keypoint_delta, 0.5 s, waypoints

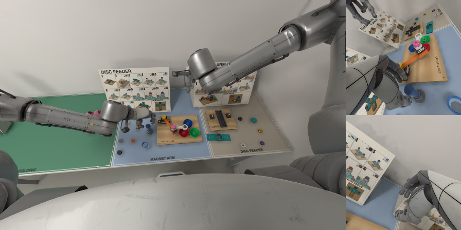R 77 432 457, 0 100 1, 0 -1 100, 40, tips 14 23 134, 25 79 136, 7 79 135, -11 43 71. L -148 591 319, 0 100 0, -82 0 -57, 41, tips 14 -22 134, 25 -79 136, 7 -80 135, -11 -43 71. Base. Head -5 57. Camera 694, 0 84 54, 100 0 0

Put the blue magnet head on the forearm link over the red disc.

R499500501502500494502501503t500500500i500501500m500500500r499500500 L499522501504500502497500497t500500500i500500500r500500500 B500499500
